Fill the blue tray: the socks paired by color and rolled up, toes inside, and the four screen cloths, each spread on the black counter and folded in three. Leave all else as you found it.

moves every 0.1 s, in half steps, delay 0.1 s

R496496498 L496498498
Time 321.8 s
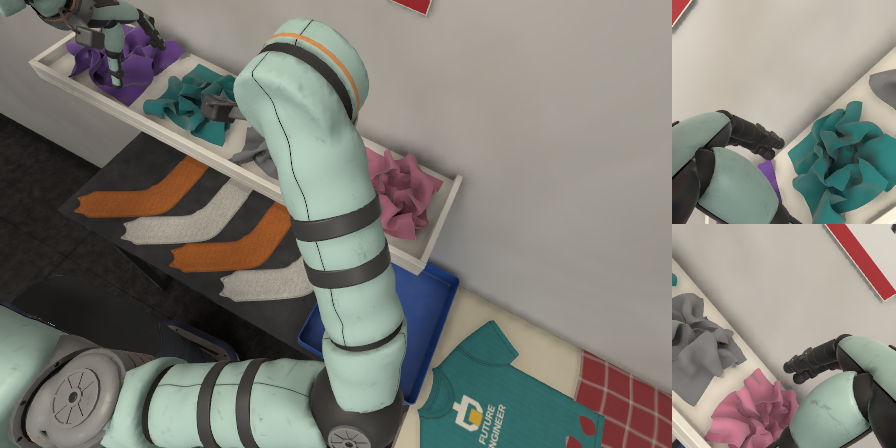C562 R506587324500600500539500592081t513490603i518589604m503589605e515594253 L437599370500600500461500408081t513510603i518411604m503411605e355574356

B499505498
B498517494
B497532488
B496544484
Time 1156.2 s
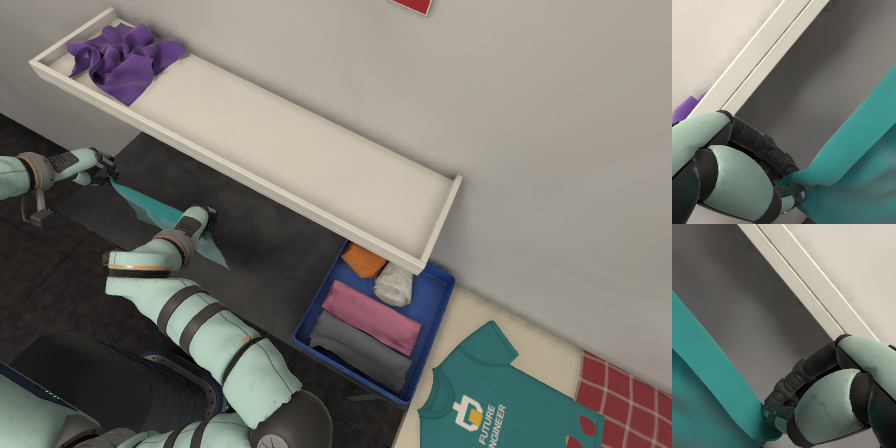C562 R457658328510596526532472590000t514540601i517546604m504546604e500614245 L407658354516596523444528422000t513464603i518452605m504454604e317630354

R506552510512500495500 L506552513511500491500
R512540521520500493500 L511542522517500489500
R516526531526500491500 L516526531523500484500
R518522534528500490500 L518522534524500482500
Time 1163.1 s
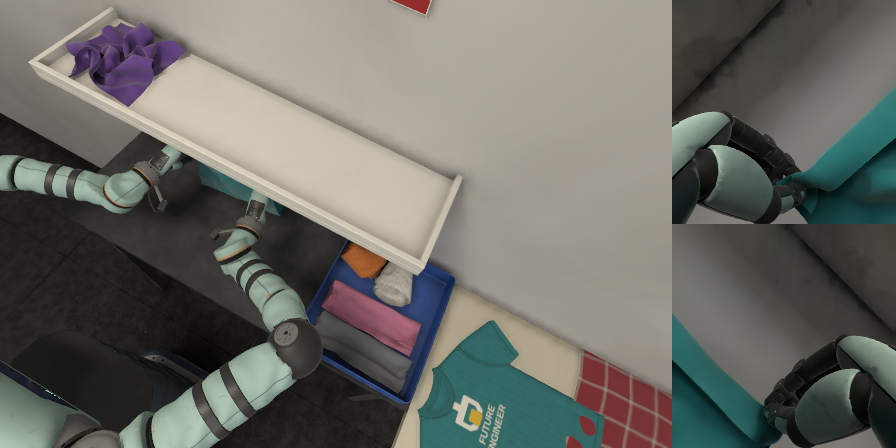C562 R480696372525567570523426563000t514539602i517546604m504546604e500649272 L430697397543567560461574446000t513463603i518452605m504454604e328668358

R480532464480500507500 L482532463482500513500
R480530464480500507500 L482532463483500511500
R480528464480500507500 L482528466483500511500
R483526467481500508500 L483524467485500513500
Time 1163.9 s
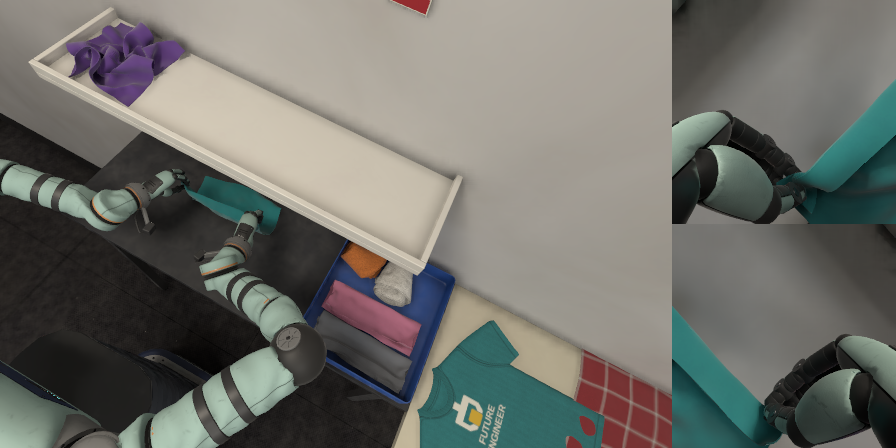C562 R472711357517587547529450582000t514539602i517546604m504546604e501647270 L422711382529587540449550430000t513464603i518452605m504454604e325667358

R484524469481500508500e497494503 L484524469483500511500
R483524470482500507500e497496505 L484524469483500511500
R481526469481500505500 L484524469485500513500
R483524470480500507500 L484524469485500513500
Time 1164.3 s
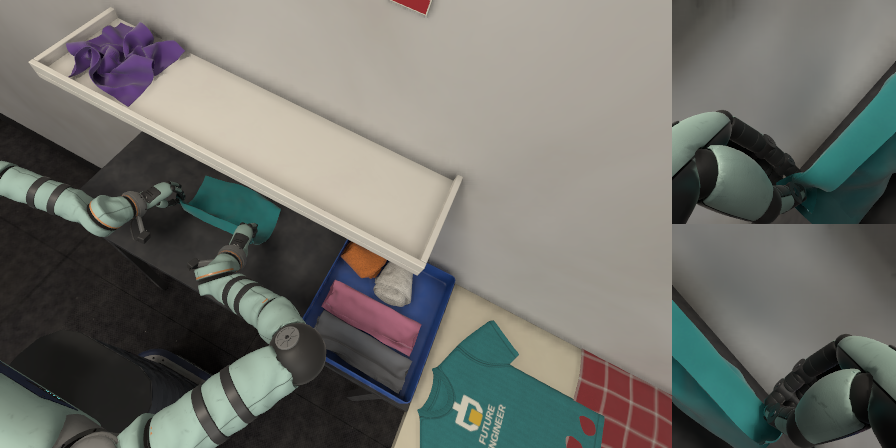C562 R468718350512593534531464588000t514539602i517546604m504546604e501646270 L419718375521593529446536424000t513464603i518452605m504454604e325667358

R483520470478500508500 L486522468482500513500
R484520469476500509500 L484522469479500515500
R484520469475502508500 L486520470479500515500
R484520472475500508500 L486520470479500515500
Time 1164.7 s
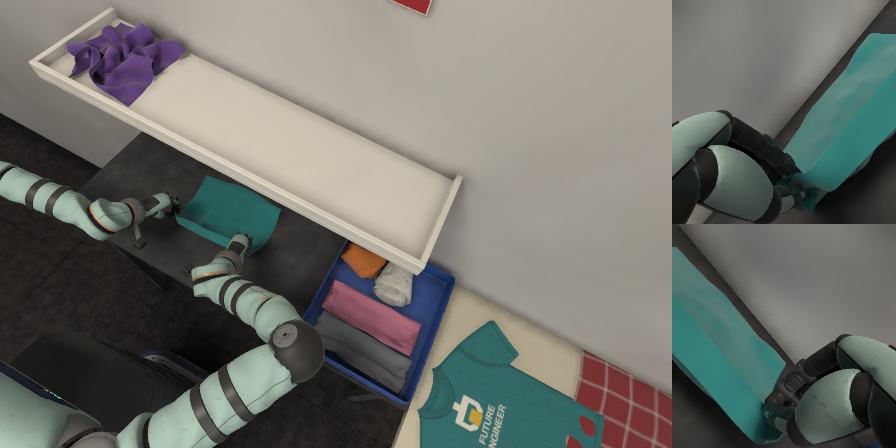C562 R464723343507598517533481592000t514539602i517546604m504546604e500644271 L415723368511598515443519420000t513464603i518452605m504454604e325667358

R482520473476500509500e491488511 L486520470479500515500
R484520472476500509500e488488513 L486520470480500514500
R484520472477500506500 L486520470480500514500
R484520472478500508500 L486520470480500514500
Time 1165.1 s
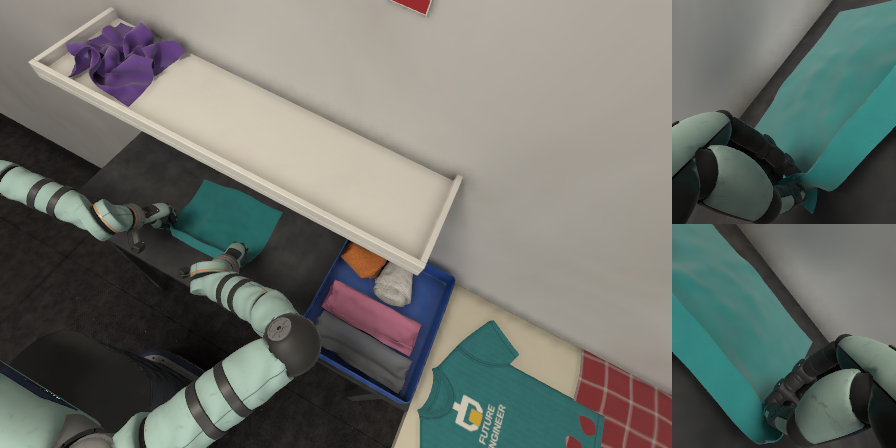C562 R461728337500600500534500594000t514539602i517546604m504546604e498642273 L412729362500600500442500419000t513464603i518452605m504454604e327665359

R490512482487500506500 L492510481488500510500
hold
hold
hold
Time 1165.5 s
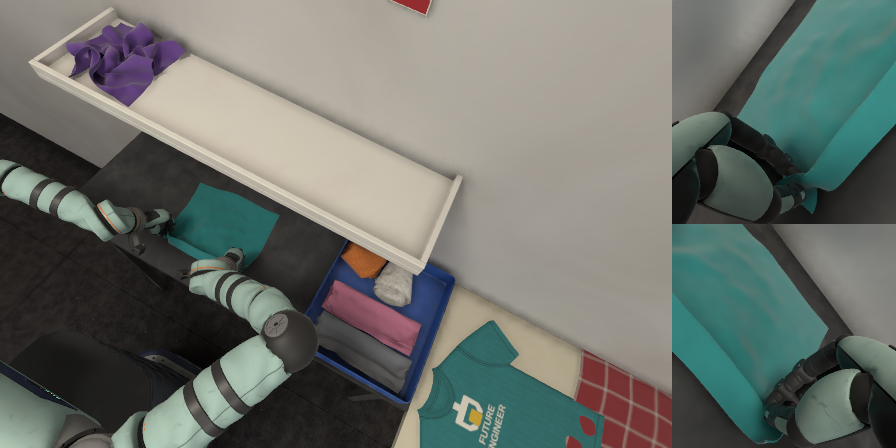C562 R459730334498600494534507594000t514539602i517546604m504546604e498641274 L411730359496600494442493419000t513464603i518452605m504454604e328665359

hold
hold
L500498500
R500498500
L500496500
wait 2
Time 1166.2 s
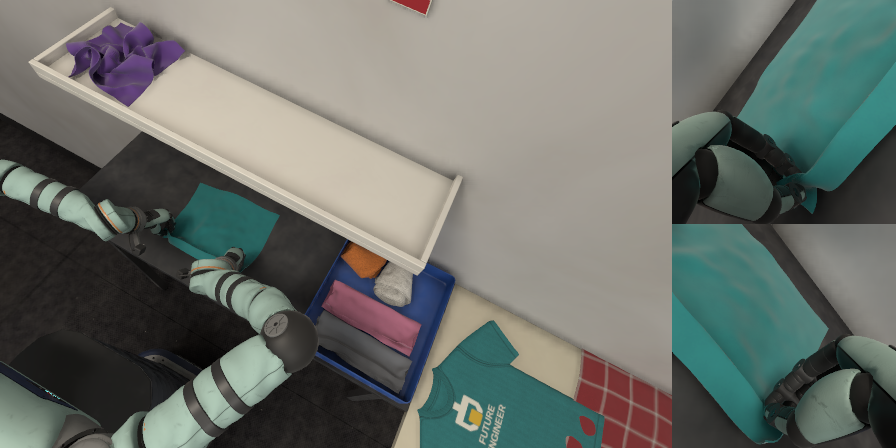C562 R459730335498600494534507594000t514539602i517546604m504546604e498642274 L411730360496600494442493419000t513464603i518452605m504454604e328665359

R494504490499500498500 L495504494
R487510482497500500500 L491512492498500501500
R486512480 L489514491
R486512480498500501500 L491512489
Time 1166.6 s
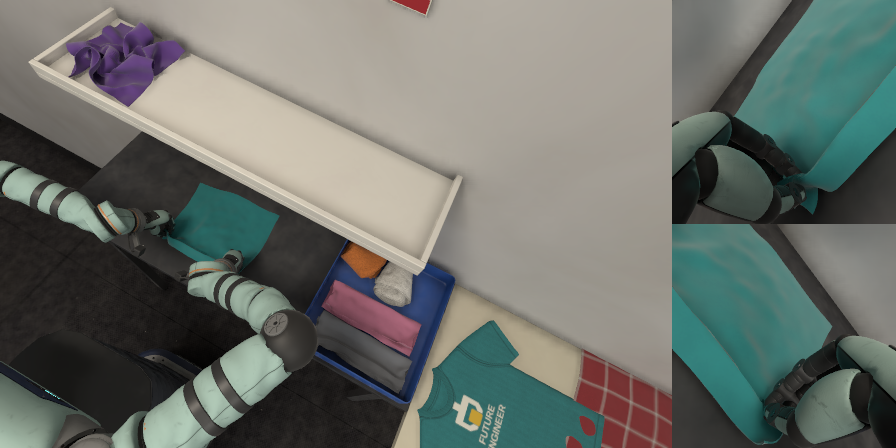C562 R458732333498600493534508594000t514539602i517546604m504546604e498642275 L410732359495600494442492419000t513464603i518452605m504454604e328666359

R489512483 L492510491
R491510486502500499500 L494510492
R491510486 L495510494502500499500
R493508488503500500500 L495508494e500504500
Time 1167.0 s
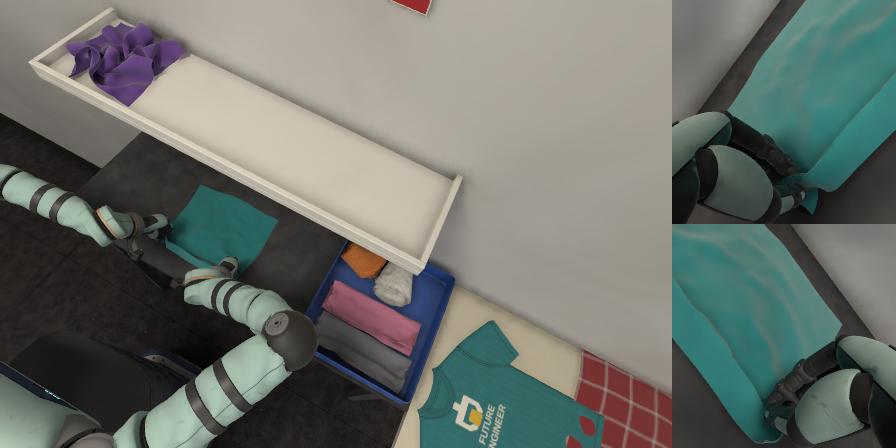C562 R456735329498600493534508594000t514539602i517546604m504546604e498646275 L408735357495600494442492419000t513464603i518452605m504454604e326669358

R495504491504500499500t500505498i500494498m500498499 L495504494503500497500t501493497i499507497m500502499e500502500
R495500491t499495501i500501500m500502500 L496500493503500497500t500502500i500501499m500498500
R495498494503500497500t499487503i501506501m500506501 L496498493503500497500t500509502i500496501m500494501
R496498495504500499500i500505501 L496498493503500497500i500497501m500495501
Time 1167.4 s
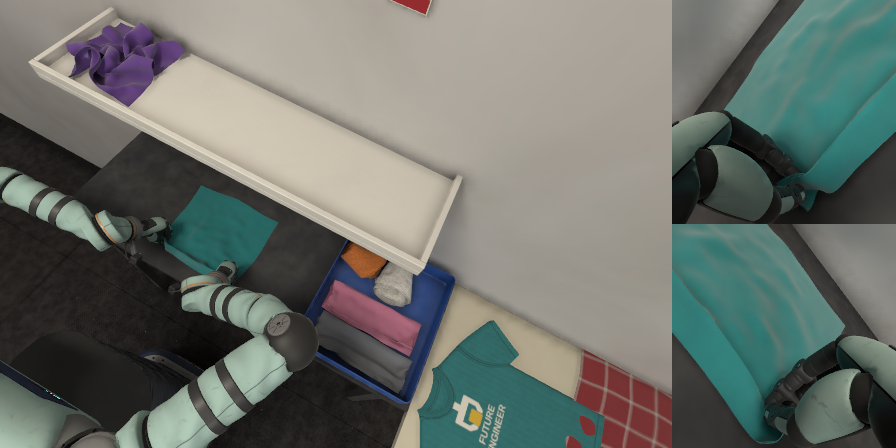C562 R455737328498600495534505594000t513538602i517547604m504547604e498648275 L408737356497600496442495419000t513465603i518452605m503453604e326669358

R496498493504500499500t500485502i500509501m500509501 L496498493503500497500t500514502i500491501m500491501
R498498491t500494501i500503501m500503501 L496498493503500497500t500505500i500497500m500498500
R498496491502500499500t500492500i500507500m500507500 L496498493503500497500t500507500i500494500m500494500
R498496494504500499500t500498500i500502500m500502500 L496496493t500500499i500499500m500499500
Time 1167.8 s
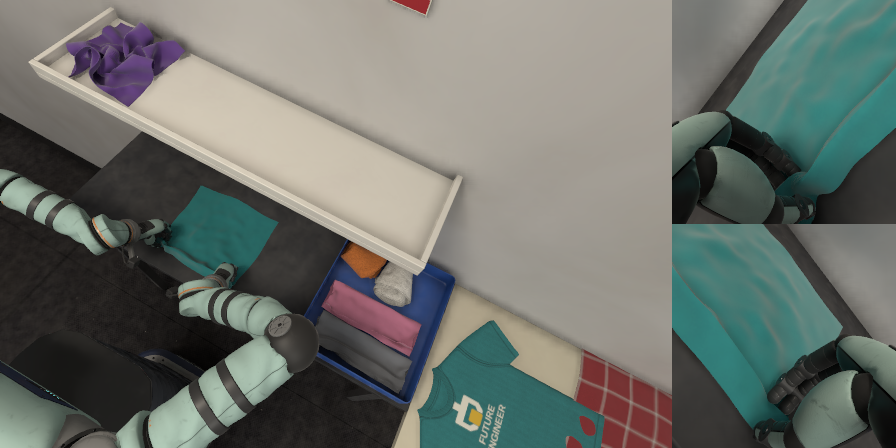C562 R454737327499600498534503594018t513524605i517554605m504555605e499649274 L407737355499600498442498419017t513476605i518446606m503446605e325670358

R498496494504500499500t500493500i500507500m500507500 L496496493502500499500t500506500i500494500m500494500
R496496493t500498500i500502500m500501500 L496494493503500497500t500501500i500499500m500498500
R496490493502500499500t500494500i500506500m500506500e498492501 L495488494502498499500t500507500i500494500m500493500
R499482493e499486498 L494482492501494502500i500495500
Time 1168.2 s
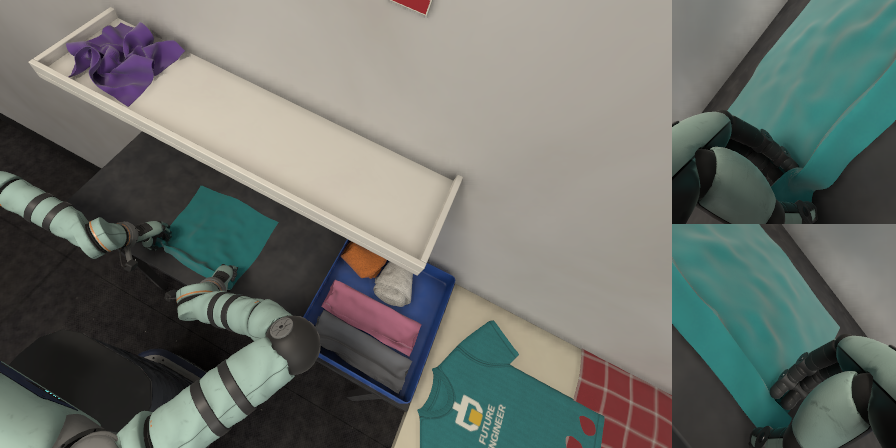C562 R454736326500600500534500594028t513519604i518559605m504560605e499648274 L406736354500600500442500419025t513479604i518442606m503442605e324670358

R499478493e500484497 L492478491501494502500t500505500m500495500
R499478493t500499500m500501500 L494478490500494500500t500501500i500499500m500499500
R498478494 L495480491500494500500t500501500i500499500
R498480494 L495480491500494500500
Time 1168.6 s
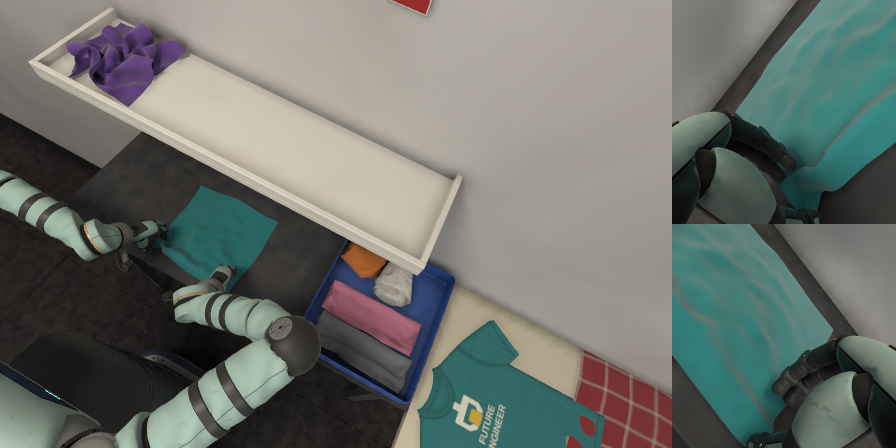C562 R454732324500600500534500594035t513516604i518563605m504563605e500645273 L405732352500600500446500416034t512484604i518438606m503437605e324668358

R499486496 L495486494
Lm500499500
R499498498
hold
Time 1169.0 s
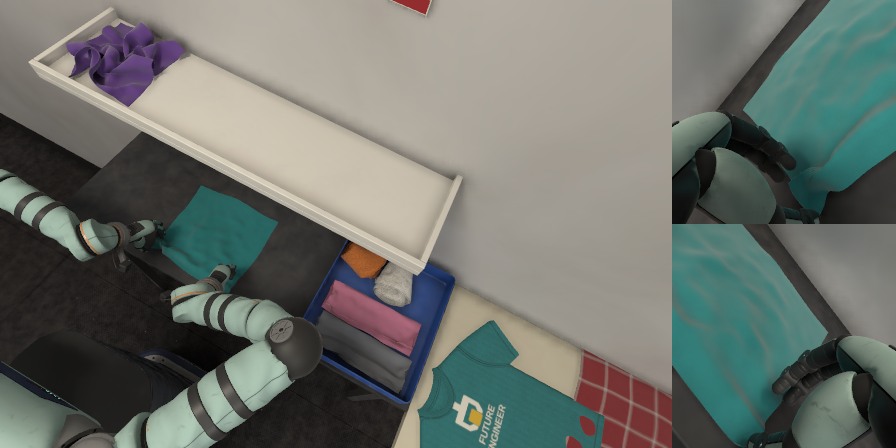C562 R454730324500600500534500594035t513516604i518563605m504563605e500644272 L404730352500600500447500415034t512484604i518437606m503438605e324668358

hold
hold
R499508498500504500500i500499500m500499500 L502506499500498500500i500501500m500501500
R499520498500508500500t500501500i501500500m499500500 L501516502500496500500t500499500
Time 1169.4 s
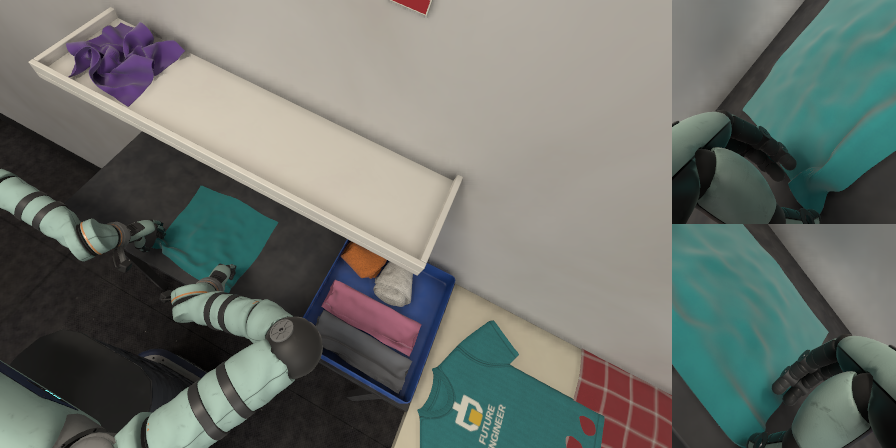C562 R454731324500600500534500594034t513516604i518563605m504563605e500644272 L405731352500600500448500415035t512484604i518437606m503437605e324668358

R497524500500508500500i500499500m500499500 L501520502500496500500
R497522500500508500500 L501520502502496499500
R499514498 L500514500
R497508497 L500508500
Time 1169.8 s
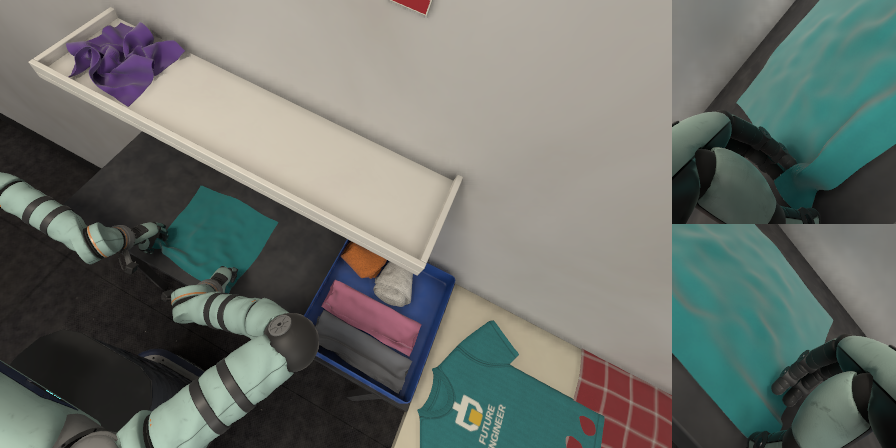C562 R453736324500600500540500592033t513517604i518562605m504562605e499649275 L405736352500600500450500413033t513483604i518438606m503438605e325671358

R499504498 L499506498
R500504497 L499506498
R500504497 L499508498
R499504498 L499508498
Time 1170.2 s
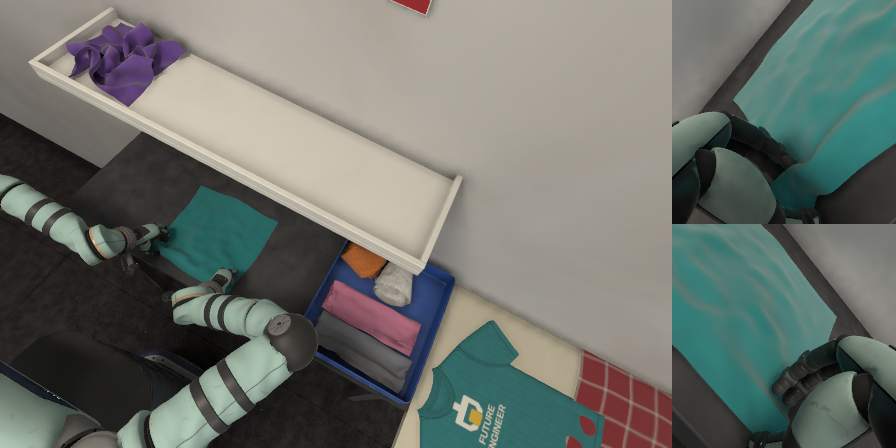C562 R453738324500600500540500592033t513517604i518562605m504562605e498651275 L405738353500600500450500413033t513483604i518438606m503438605e326673357

hold
hold
Rt500502500i500498500m500498500 Lt500498500i500502500m500502500
Rt500504500m500499500 Lt500495499i500504499
Rt500502500m500499500 Lt501489498i500508498m500504499
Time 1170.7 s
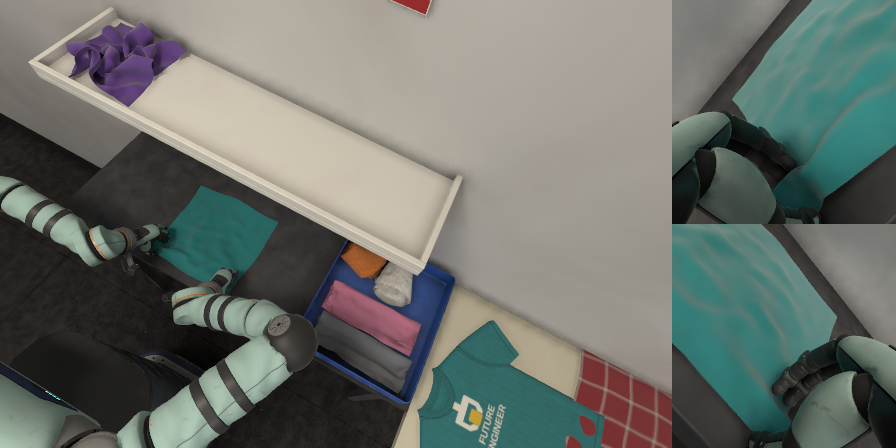C562 R453738324500600500540500592031t513517604i517561605m504561605e498651275 L405738353501600501450501413032t513483604i518438605m503438605e325673357

Rt500504499i500498500m500499500 Lt501485497i500510498m500505499
Rt500508498i500494499m500497500 Li500508498
Rt500499500i500499500m500500501 Lt501491498i500507499m500504500
Rt500503500i500497500m500499500 Lt500497499
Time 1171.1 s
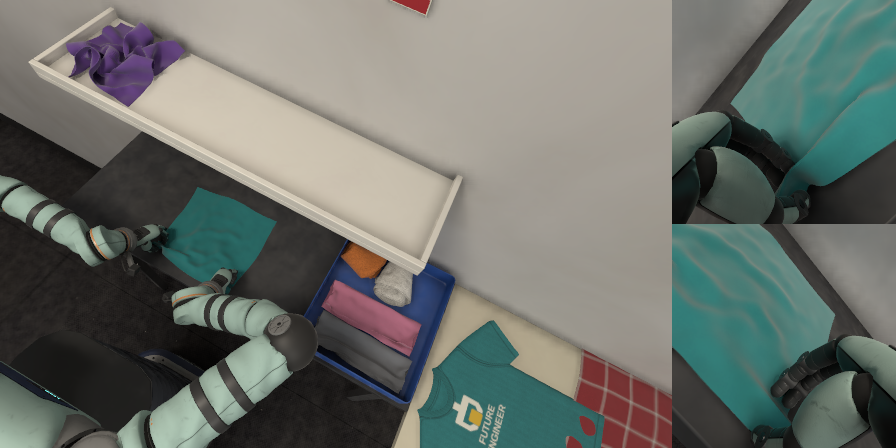C562 R453738324500600500540500592022t513524603i517558605m504559605e498651275 L405739353501600500450501413009t514468602i518448603m503444604e325674357

Rt501508498i500495499m500498499 Lt500501501i500501501
Rt501513497i500492498m500496499 Lm500501501
Rt501512497i500492498m500495499 Lt499503502
Lt500501501i500500501m500502501
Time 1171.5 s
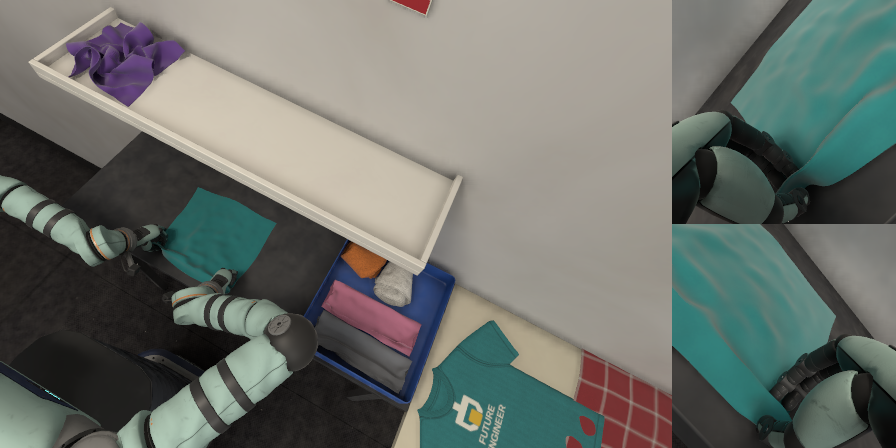C562 R453738324500600500540500592011t514531602i517553604m504557604e498651275 L405738353501600500450501413008t514469602i518450604m503446604e325674357

Rt500505499i500496499m500497500 Lt500497499i500503500m500503500
Rm500497500 Lt500494498i500504499
Rt500503499i500497499 Lt501492497i500505498m500504499
Rt500503499i500497500m500498500 Li500504498
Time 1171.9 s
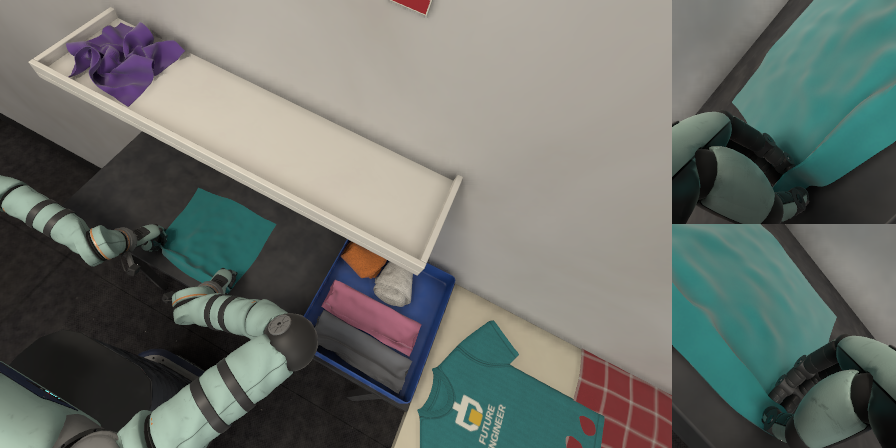C562 R453739324500600500540500592002t514536601i517549603m504552603e498651275 L405739353501600500450501413002t514466602i518453603m503449604e325674357

Rt500504499i500496500m500498500 Lt500494498i500504499
L499498496t500494498m500502500
Rt500505499i500495499m500498500
Rm500498500 Lt500493498i499505499m500503500
Ri500495498m500498500
Rt501506498i499494498m500497500
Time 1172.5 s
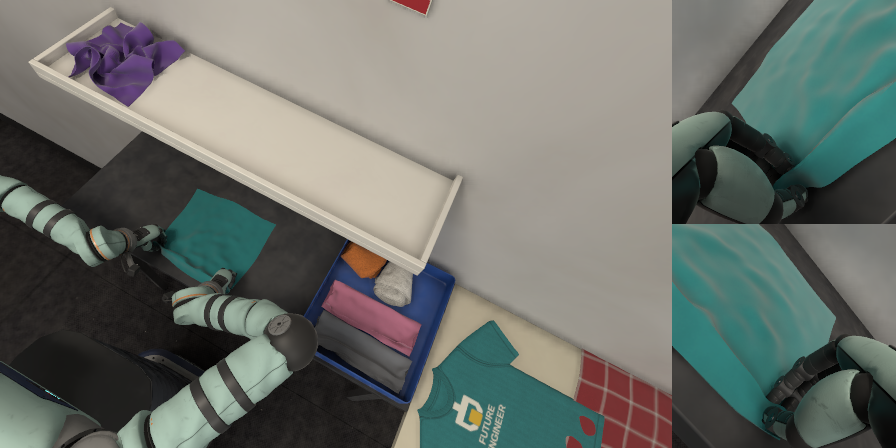C562 R453738324500600500540500592000t513537602i518548604m504550604e498651275 L405738352501600500450501413001t514466602i517453604m503450604e326674357

Lt501492497i500506498m500504499
Lt501491497
Rt501507498
Ri500493498m500498499 Li499507498
hold
Rm500497499
Rt501508497 Lt501490496i500507497m501504499
hold
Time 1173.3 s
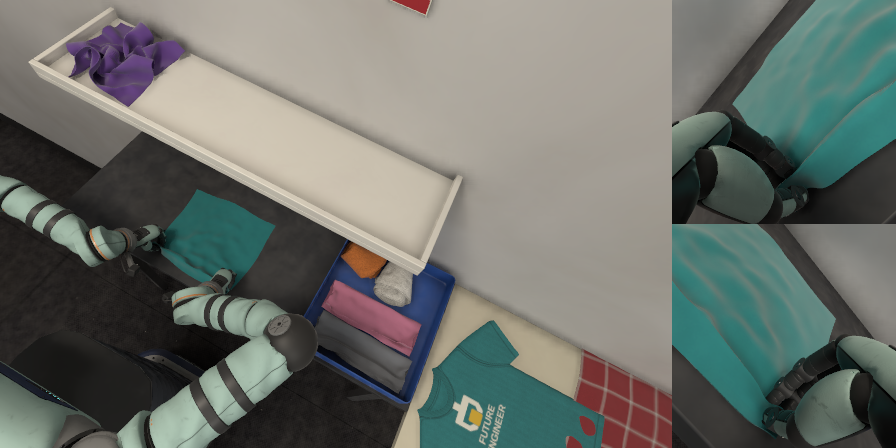C562 R453738324500600500540500592000t513537602i517548604m504548604e498651275 L405738352501600500450501413001t514466603i517454605m503452604e326674357

R499496498498502501500i500492497 L495496494498498501500
R500492497 L491494489497498503500
R500490497498502501500 L491490486
R500488497497502500500 L491488486498498501500
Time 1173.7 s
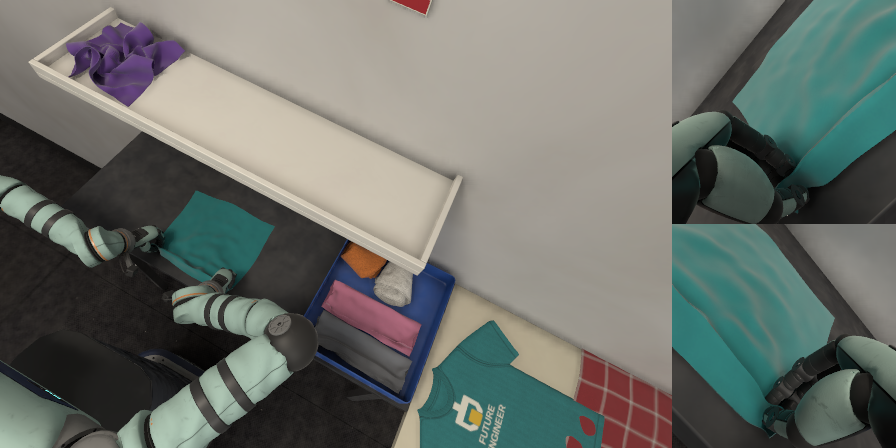C562 R453738324500600499541501591000t513537602i518548604m504548604e498651275 L404738351500600499451499413000t514466603i518454604m504453604e325673357

R499488496497502500500 L491488486496498501500
R499488498496502501500e497484503 L491488489
R502482506493502504500e496476501 L497480500494498505500
R507474512490502506500e496468498 L505472509490498506500
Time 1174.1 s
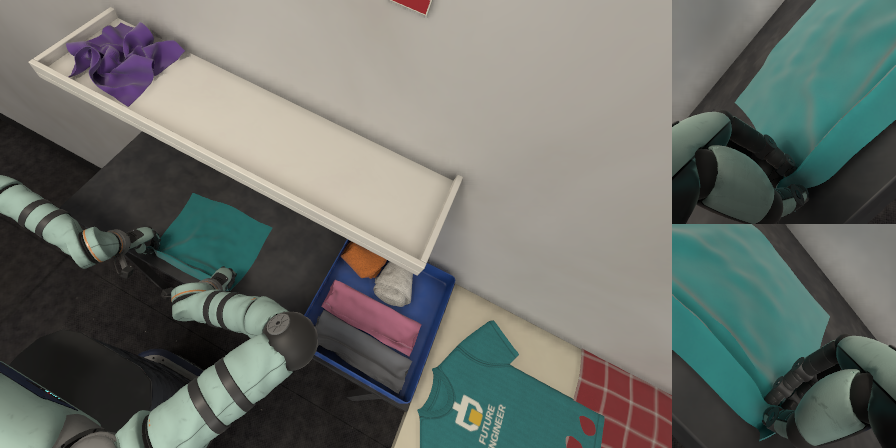C562 R453736324499600496542504591000t513537602i518548604m504548604e498648275 L402736349499600496452496412000t514466603i518454604m504455604e324672357

R511470517488502505500 L506470513487498506500
R510470515488502505500 L506472513488498507500
R505478509 L505480509i499508497
R501490502498500501500 L500492500498500501500
